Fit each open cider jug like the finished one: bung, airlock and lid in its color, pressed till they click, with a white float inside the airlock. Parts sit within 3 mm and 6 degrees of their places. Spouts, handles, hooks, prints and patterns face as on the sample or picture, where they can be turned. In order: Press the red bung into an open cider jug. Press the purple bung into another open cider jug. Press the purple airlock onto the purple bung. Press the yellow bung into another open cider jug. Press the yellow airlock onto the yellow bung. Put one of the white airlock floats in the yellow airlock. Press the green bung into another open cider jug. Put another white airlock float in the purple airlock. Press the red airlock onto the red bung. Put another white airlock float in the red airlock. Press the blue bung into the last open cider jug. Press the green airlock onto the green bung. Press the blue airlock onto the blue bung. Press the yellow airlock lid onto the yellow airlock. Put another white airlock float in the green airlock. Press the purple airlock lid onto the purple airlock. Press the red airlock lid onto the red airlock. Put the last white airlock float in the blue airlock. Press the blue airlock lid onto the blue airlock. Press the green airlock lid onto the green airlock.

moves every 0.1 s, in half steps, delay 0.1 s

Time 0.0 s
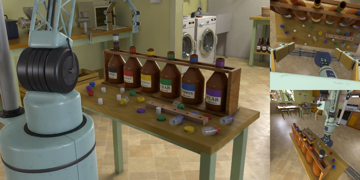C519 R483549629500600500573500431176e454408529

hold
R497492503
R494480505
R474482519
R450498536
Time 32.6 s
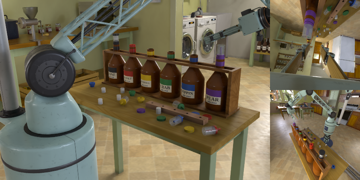C519 R592555595429540558438503422051e556459511

R401548540488478466500
R403554539488476466500
R408554537489476465503
R414558537488478463500
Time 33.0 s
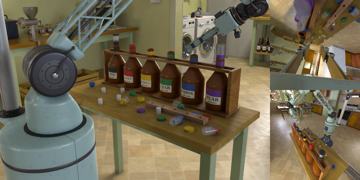C519 R568566605433560543453510412051e540447521

R416560536488478463500
R418560536489478465500
R421564537491478464500
R422564534491480464500
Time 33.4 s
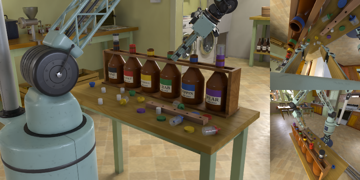C519 R551579612443577529470514405054e525440532

R423568533491480464500
R426570533491480464500
R427574534491480464500
R426578533489480465500
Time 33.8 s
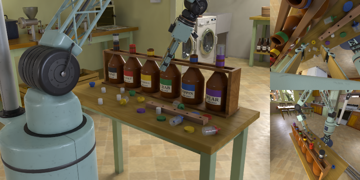C519 R535593619460590517488513402054e509436542

R429580533489480465500
R430584532492480465500
R432586531493480467500
R436586527493482470500
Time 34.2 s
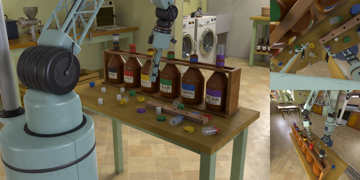C519 R520610626481598505506507400054e494437557

R444582526494484474500
R455570521496490483500
R469556516500496490500
R481540508
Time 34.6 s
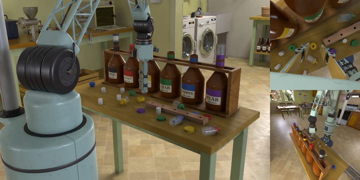C519 R508627632499600499518500402054e482445571

R488524502
R497512500501500502500
hold
hold
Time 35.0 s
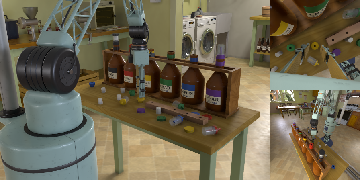C519 R505633633501600500518500402054e481448575

hold
hold
R500514500
R501528502
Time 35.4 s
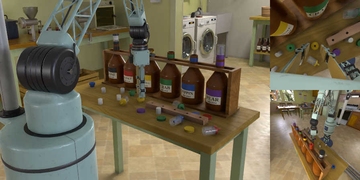C519 R505633633500600500518500402054e481448575

R501532502
R500522500
hold
R500504500
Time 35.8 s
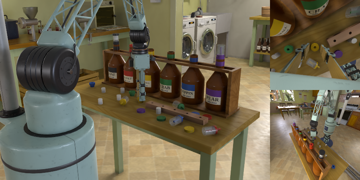C519 R505638633500600500518500402054e482452578

hold
R500500500500500500460
R500500500500500500460
R500500500500500500460
R500500500500500500460
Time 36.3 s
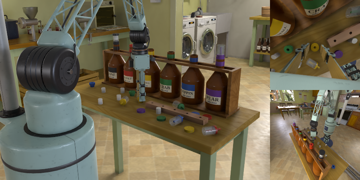C519 R505638633500600500518500402052e482452578

R500500500500500500460
hold
R500498500
R501488502
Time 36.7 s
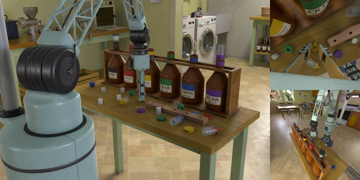C519 R506638633500600500518500402033e482452578

R503474503
R505448509500496500500
R508428516500492500500
R515408524500488500500
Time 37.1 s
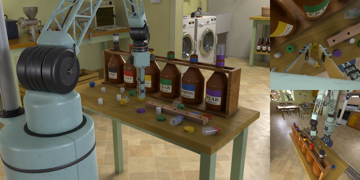C519 R506633634500600500519500402031e481449575

R519402529500484500500
R521398535498482501500
R521400537498480501500
R522402542500480500500
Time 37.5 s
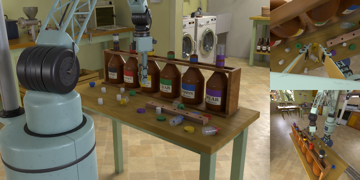C519 R509613639500600500529500404031e479440567

R522402542500480500500
R523402546500480500500
R522408549500480500500
R522410552500480500500
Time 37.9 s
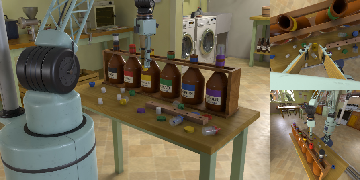C519 R514592648500600500543500410031e477435562

R523410553500482500500
R524414561502482499500
R524420566502482499500
R522436573502482499500
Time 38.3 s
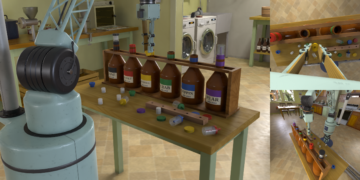C519 R518576657500600500553500415031e477435563

R518458576500484500500
R511492566500488500500
R505518550502492499500
R501526530
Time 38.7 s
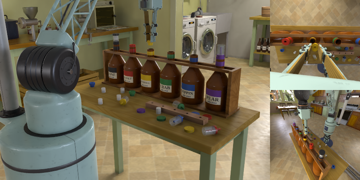C519 R522564673499600498564499423031e479443570

R499524514
hold
R500504503
hold
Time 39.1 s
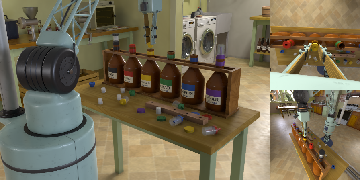C519 R522568677500600500565500424033e479446573

R500502500
hold
hold
hold
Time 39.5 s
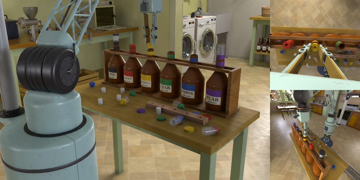C519 R522568677500600500565500424037e480446573

R500506500
R500514500
R500522500
R500524500
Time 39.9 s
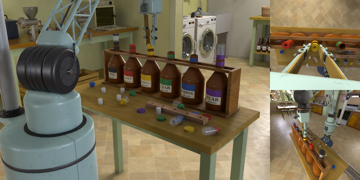C519 R522570677500600500565500424038e480446574

R500522500
R500520500
R500522500
R500524500
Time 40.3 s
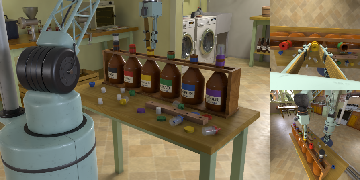C519 R522574677500600500565500424038e480448575

R499534498
R499544498
R499546498
hold
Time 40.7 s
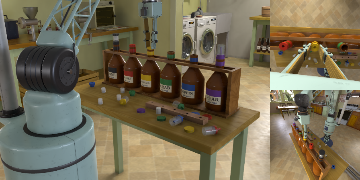C519 R522574677501600500565500424038e480448575

hold
R500524500
R500506500498500501514
R500500500
hold
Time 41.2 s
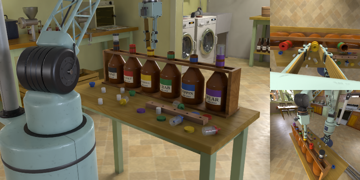C519 R522574677500600500565500424040e480448575

hold
R499496498
R497486497
R490476490
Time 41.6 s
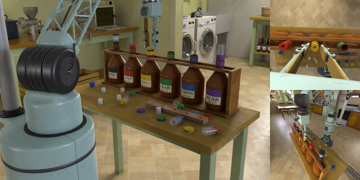C519 R522574677500600500565500424052e480448575

R472472469497494503500
R451482447492488506500
R438508432486484509500
R434542427482480510500
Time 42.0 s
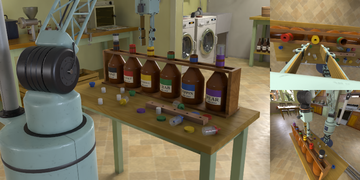C519 R515570669498600497569499427052e477442571

R440568430479478512500
R444578435477478514500
R449586441477478514500
R448590444479476515500
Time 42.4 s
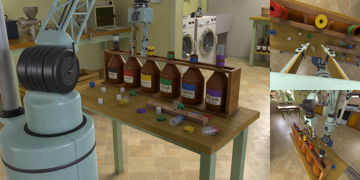C519 R503583655492598484579496439052e474442571

R453592446479476515500
R455594449479476515500
R456598450479476512500
R459598454479476512500
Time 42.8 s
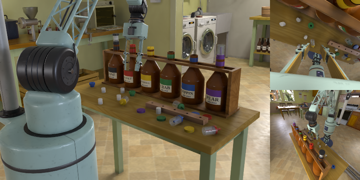C519 R493602644487594468589497454052e474451580

R463594458482480512500
R468588464485482510500
R474574469488486507500
R478558477491490505500
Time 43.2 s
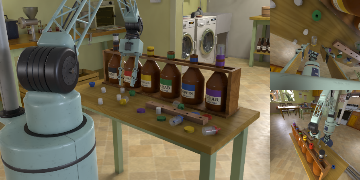C519 R486621636486588455595499468052e473464591

R487540485
R492526491
hold
hold
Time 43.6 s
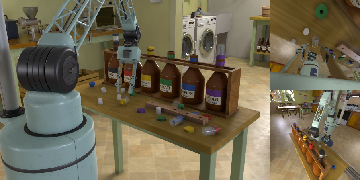C519 R483629633486586452596499471052e472471596

hold
hold
hold
R499518496
R498536491
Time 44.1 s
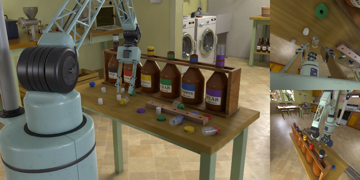C519 R483629633486587452596500471052e472470595

R497548490
R497544490
R498534491
R498524494
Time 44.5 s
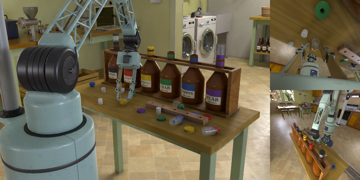C519 R482637631486586452596500471052e473475598

hold
R499504498
hold
R500500500501500502460
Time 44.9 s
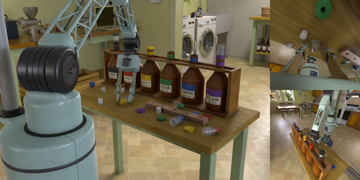C519 R482640630486586452596500471052e473476599

R500500500501500502460
R500500500500500500460
R500500500500500500460
R501500502500500500490
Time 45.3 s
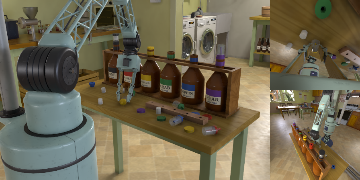C519 R482640630485587452596500471037e474476599

R500500500500500500490
R500498500500500500490
R501488502
R504472507502500499500
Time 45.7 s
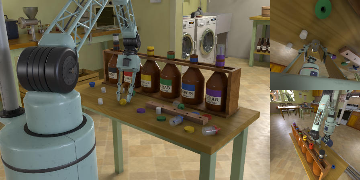C519 R482640630485587452596500471036e473476599

R506448513512498495500
R506430516524498491500
R507416518531498487500
R511416519535496486500
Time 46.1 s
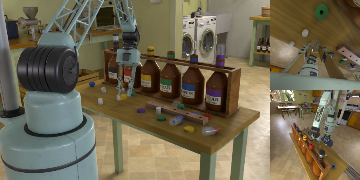C519 R483631633488590459596499472036e471466593

R512416518535496486500
R514418520538498487500
R514420523538498487500
R515422521537498488500
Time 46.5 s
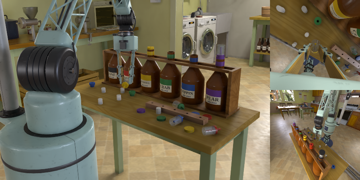C519 R486614637498599484596497473036e466442575

R518424522537498488500
R521424522538498487500
R522424523539498488500
R525426526538498489500
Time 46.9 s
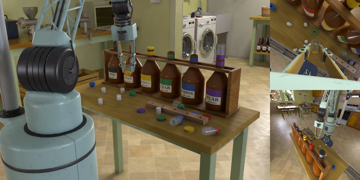C519 R489600641506600507596496474036e461426557

R527428530538498489500
R528428531538500489500
R532428533541500490500
R537430535539500491500
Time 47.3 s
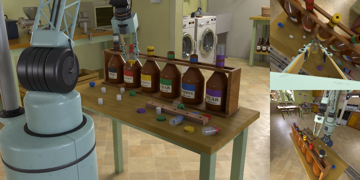C519 R495583647514592537596496474036e459416542

R543434540539500491500
R545434545539500491500
R554436549541500490500
R559442555542500491500
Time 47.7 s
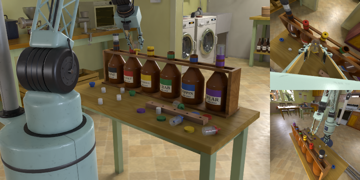C519 R501570654519579558596497473036e460412534

R563452560539500491500
R567468562536502493500
R557494554529502494500
R543516540522502495500
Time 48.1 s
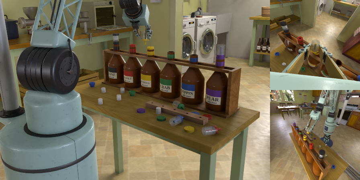C519 R513559666523561576596499472036e467414536

R525524524
R510524510
hold
R500508500
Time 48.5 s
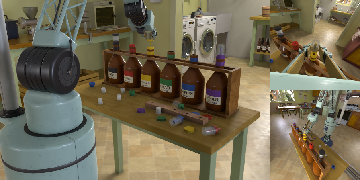C519 R521561673525550583596500471036e472420544

hold
hold
hold
hold
R500508500498500501500
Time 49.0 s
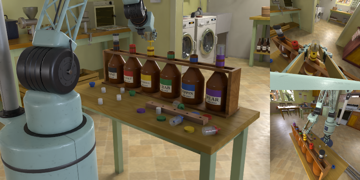C519 R521562673525550583596500471036e473421545

R500516500
R501526502
R501530502
R500530500
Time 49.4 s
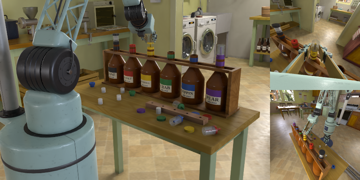C519 R521566673525551582596500471036e473422547

R500528500
R500526500
R500524500
R500530500
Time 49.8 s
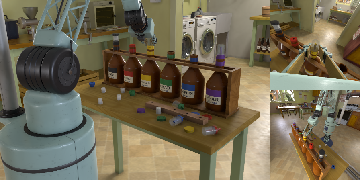C519 R521570673525550583596500471036e475425550

R501536502
R501538502
hold
hold
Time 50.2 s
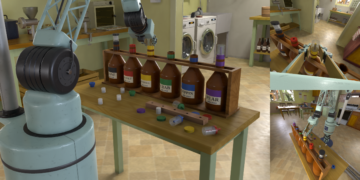C519 R521570673525548584596500471036e476426551

R501520502
R500506500493500501514
R500502500
R499502498496500501500
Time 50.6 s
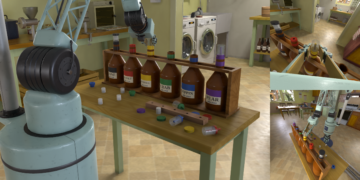C519 R521570673525550583596500471036e475425550

hold
hold
hold
R500498500
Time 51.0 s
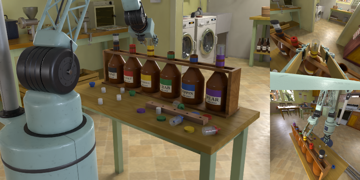C519 R521571673525551582596500471050e475425550

R496490493
R493480482497500500500
R483474467488502502500
R474476456475502505500
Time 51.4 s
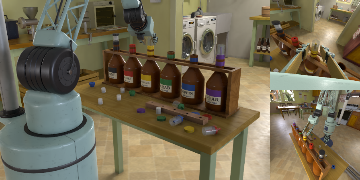C519 R520568670525552582596500471050e474423548

R465490454465502505500
R460508458461502506500
R458526468461502509500
R460532471459502510500
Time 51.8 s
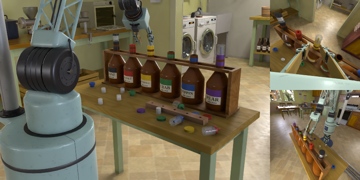C519 R513567661524570568595497470050e466415538

R464536475458502512500
R465540480459502513500
R466542484461500512500
R466542487462500513500
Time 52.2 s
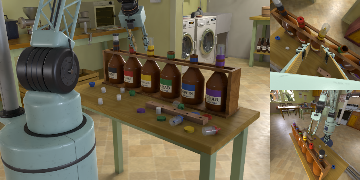C519 R506574656518587546595496470050e462415540

R469542487462500513500
R470544486462500516500
R470546489462500516500
R468550490464500517488
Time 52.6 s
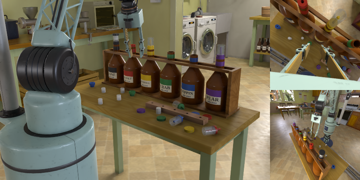C519 R499583653509597521596497471050e463421550

R464560488470500514500
R460572486476500512500
R453584484485498507500
R447594487
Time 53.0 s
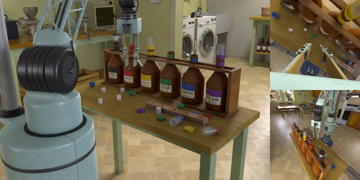C519 R491596651500600501596500471038e465432563

R445598483500500500500
R447596487
R453594490
R458588490
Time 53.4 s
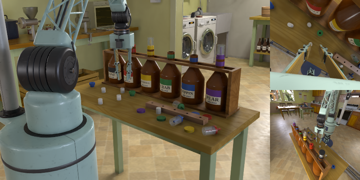C519 R480616648500600499596499471038e462440573

R468572493
R475558495
R486538499
R493526498
